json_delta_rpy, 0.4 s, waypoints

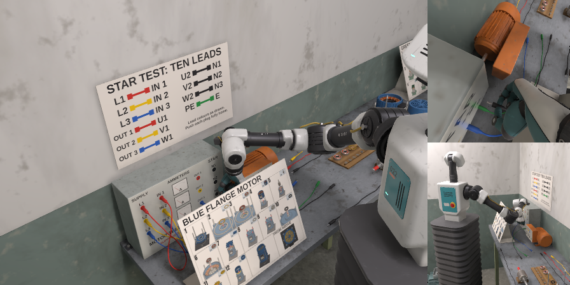R 419 -462 118, 58 5 -81, -72 -44 -54, 0, tips 18 35 106, 19 55 108, 6 45 62, -10 44 56, -22 42 51. Base. Camera 482 624 1004, -4 -85 -52, -99 10 -9

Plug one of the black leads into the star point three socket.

{"arm": {"position": {"x": 3.7, "y": -5.8, "z": -20.8}, "rotation": {"roll": -0.5, "pitch": -0.7, "yaw": -1.3}, "thumb": {"thumb_x": 1.0, "thumb_y": 8.4, "thumb_z": -4.3}, "index": {"index_x": 1.9, "index_y": -9.0, "index_z": -6.0}, "middle": {"middle_x": 0.0, "middle_y": -0.3, "middle_z": -0.2}, "ring": {"ring_x": -0.1, "ring_y": 0.1, "ring_z": 0.1}, "little": {"little_x": 1.0, "little_y": -0.9, "little_z": -0.2}}, "base": {"forward": 0.1, "left": 0.1, "turn_left": 0.0}}
